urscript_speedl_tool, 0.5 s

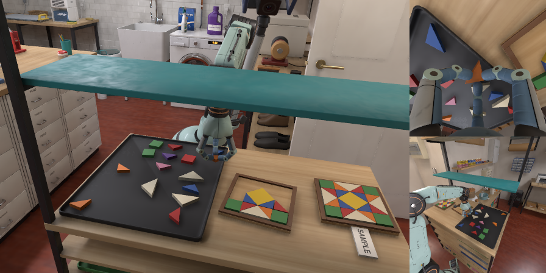R 53 493 795, 0 100 0, -1 0 -100, 18, tips 0 -19 132, 14 8 133, -13 8 133. Base. Camera 547, 2 47 88, 100 -4 0

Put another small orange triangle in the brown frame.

speedl(in_tool([0.086, 0.204, 0.027, 0.00, 0.02, -0.65]), a=5)
rq_move(250)
set_thumb([0.000, 0.000, 0.000])
set_index([0.000, 0.000, 0.000])
set_middle([0.000, 0.000, 0.000])
set_base([0.000, 0.000, 0.000])
